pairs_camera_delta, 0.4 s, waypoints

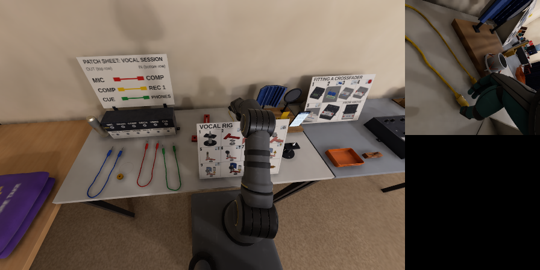R 251 -28 864, -16 75 64, 95 -4 30, 28, tips 13 19 105, 18 59 105, 3 60 105. Base. Head -5 52. Camera 700, 0 -61 -79

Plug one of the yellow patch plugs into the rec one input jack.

position x=+1 y=+17 z=+20 grip=-5 thumb thumb_x=+0 thumb_y=+2 thumb_z=+0 index index_x=+0 index_y=-2 index_z=+0 middle middle_x=+0 middle_y=-2 middle_z=-1 | base forward=+0 left=+0 turn_left=+0.0
